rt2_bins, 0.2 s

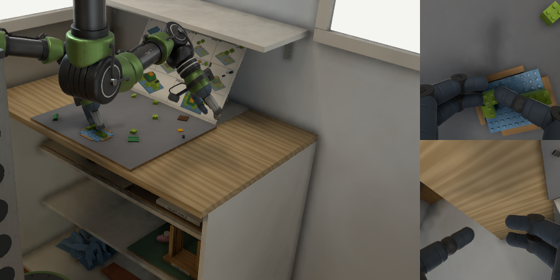R 472 -248 140, 45 -21 -87, 42 91 0, 35, tips 0 -27 129, 12 26 130, -12 26 130. L 357 90 16, 31 3 -95, -39 -91 -15, 9, tips 0 13 128, 12 -11 130, -12 -14 131. Base. Camera -642 -1063 779, 71 53 -46, 62 -78 8

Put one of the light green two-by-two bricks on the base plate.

0 128 128 128 128 128 128 183 128 128 128 128 128 128 128 128 128 128 128 128 128 128 128 226 128 130 128 128 126 128 128 126 128 128 128 128
